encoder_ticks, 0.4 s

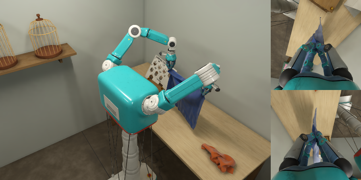R joints 137 63 -140 101 -38 58 79, 459 -272 483, 4 15 -99, -64 77 9, 0, tips 0 -7 125, 8 0 129, 0 3 124, -10 0 125. L joints 135 33 -126 80 -31 69 115, 475 86 517, 0 -1 -100, 31 95 -1, 0, tips 0 6 124, 5 0 124, 0 -4 127, -9 0 125. Torso joints 641. Base. Camera -576 -938 1353, 46 67 -59, 81 -58 -2
3604,2762,461,3193,1610,2708,2943,0,0,-7,125,8,0,129,0,3,124,-10,0,125,3589,2423,615,2963,1699,2837,3361,0,0,6,124,5,0,124,0,-4,127,-9,0,125,641,0,0,2048

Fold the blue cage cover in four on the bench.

3595,2752,508,3158,1559,2793,2957,0,0,20,105,-35,0,96,0,-28,96,27,0,96,3573,2414,610,2963,1694,2817,3362,0,0,-18,107,-27,0,96,0,34,97,26,0,97,642,0,0,2048
